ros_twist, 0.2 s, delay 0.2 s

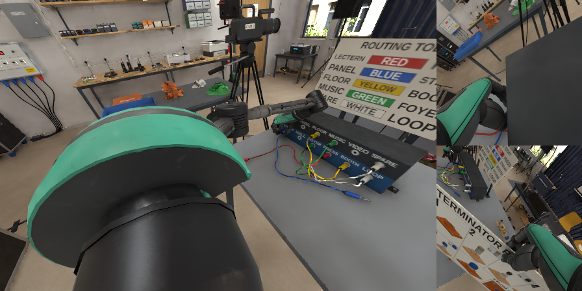R 583 -330 372, -6 0 -100, 71 70 -4, 0, tips 16 40 125, 22 52 126, 5 51 123, -12 49 122, -27 49 108. L 540 533 47, 4 2 -100, 40 -92 0, 15, tips 15 -32 124, 24 -60 125, 6 -64 125, -10 -40 62, -22 -39 56. Base. Head 69 37. Camera 73 81 478, 23 74 -63, 93 -36 -9

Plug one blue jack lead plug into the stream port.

right_twist: {linear: {x: 0.000, y: 0.000, z: 0.000}, angular: {x: 0.00, y: 0.00, z: 0.00}}
right_gripper: {position: 0.000}
right_thumb: {thumb_x: 0.000, thumb_y: 0.000, thumb_z: 0.000}
right_index: {index_x: 0.000, index_y: 0.000, index_z: 0.000}
right_middle: {middle_x: 0.000, middle_y: 0.000, middle_z: 0.000}
right_ring: {ring_x: 0.000, ring_y: 0.000, ring_z: 0.000}
right_little: {little_x: 0.000, little_y: 0.000, little_z: 0.000}
left_twist: {linear: {x: 0.000, y: 0.000, z: 0.000}, angular: {x: 0.00, y: 0.00, z: 0.00}}
left_gripper: {position: 0.031}
left_thumb: {thumb_x: -0.003, thumb_y: -0.006, thumb_z: 0.002}
left_index: {index_x: -0.001, index_y: 0.005, index_z: -0.003}
left_middle: {middle_x: 0.003, middle_y: 0.006, middle_z: 0.000}
left_ring: {ring_x: 0.000, ring_y: 0.000, ring_z: 0.000}
left_little: {little_x: -0.001, little_y: 0.000, little_z: 0.005}
cmd_vel: {linear: {x: -0.001, y: 0.000}, angular: {z: 0.00}}
head: {pan: 0.00, tilt: 0.00}
